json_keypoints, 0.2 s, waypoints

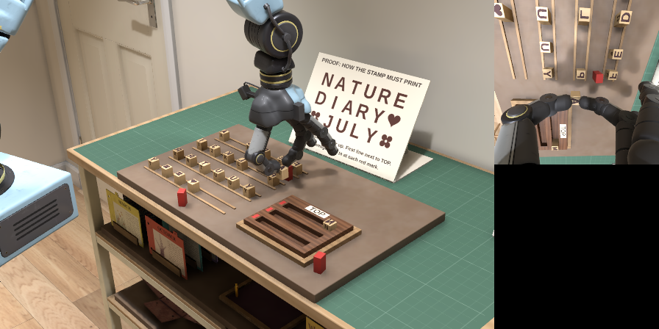R 580 -252 76, 4 -1 -100, 95 -30 4, 11, tips 0 -20 158, 30 112 167, 0 14 160, -30 113 166. Camera -443 -854 695, 74 49 -46, 53 -84 -5
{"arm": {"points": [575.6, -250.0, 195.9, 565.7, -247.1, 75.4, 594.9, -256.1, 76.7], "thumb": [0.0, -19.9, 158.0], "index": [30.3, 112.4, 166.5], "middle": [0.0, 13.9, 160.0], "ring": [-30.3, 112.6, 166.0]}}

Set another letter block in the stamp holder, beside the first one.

{"arm": {"points": [542.8, -296.0, 195.9, 537.7, -295.0, 75.6, 556.7, -300.9, 76.3], "thumb": [0.0, -18.5, 157.4], "index": [30.3, 113.0, 166.4], "middle": [0.0, 11.4, 158.5], "ring": [-30.3, 112.9, 165.8]}}
